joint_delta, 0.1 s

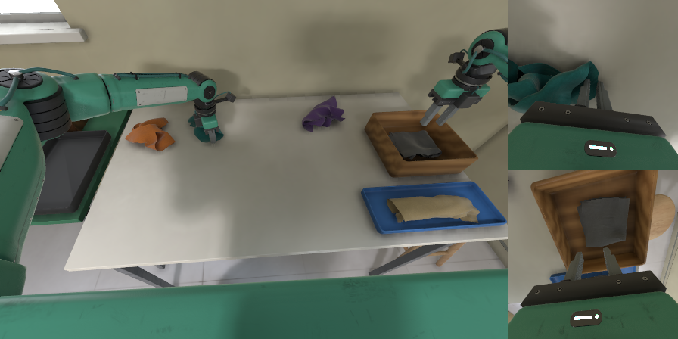R joints 101 69 -104 81 -85 87 11, 601 -566 152, 0 0 -100, 1 -100 0, 40. L joints 91 20 -112 70 99 -69 -26, 704 121 14, 1 -1 -100, -96 -27 0, 13. Torso joints 571. Head -3 53. Camera 129 -6 573, 60 -3 -80, -5 -100 0

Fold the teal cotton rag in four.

R500499500499500500500500 L496499499495500501496494
